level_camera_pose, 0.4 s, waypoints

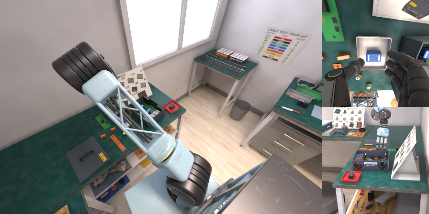R -310 791 639, 14 99 -1, 71 -9 70, 60, tips 0 -43 176, 30 41 178, 0 41 178, -30 41 178. Camera 862, 0 73 69, 100 0 0
R423698410514599499571491570060t500500500i500500500m500500500r500500500

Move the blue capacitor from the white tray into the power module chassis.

R422706410513599499571491570060i500500501m500500501r500500501
